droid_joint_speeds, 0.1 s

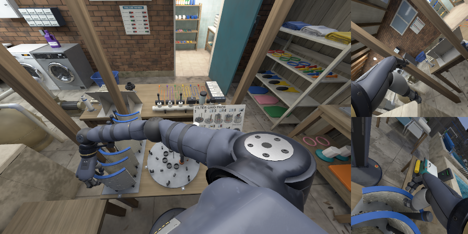R joints 65 -6 -81 44 102 -80 -94, 487 111 981, 0 0 -100, -73 68 0, 23, tips 15 28 124, 24 66 125, 6 65 126, -10 40 66, -21 39 60. L joints 62 39 -33 76 61 -53 -18, 750 289 1282, 50 -4 -87, -75 49 -45, 96, tips 15 12 123, 21 -106 124, 4 -106 125, -13 -107 122, -28 -104 102. Torso joints 878. Base. Head -40 46. Camera 112 -51 1591, 53 -45 -72, -64 -77 0

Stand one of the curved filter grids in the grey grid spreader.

[-0.05, -0.07, -0.03, -0.18, 0.00, 0.03, -0.13, 0.84, 0.001, 0.013, 0.000, 0.000, -0.010, 0.000, 0.000, -0.013, 0.001, 0.000, 0.000, 0.000, 0.000, 0.000, 0.000, 0.00, 0.00, 0.00, 0.00, 0.00, 0.00, 0.00, 0.00, 0.000, 0.000, 0.000, 0.000, 0.000, 0.000, 0.000, 0.000, 0.000, 0.000, 0.000, 0.000, 0.000, 0.000, 0.000, 0.001, 0.000, 0.000, 0.00, 0.00, 0.00]
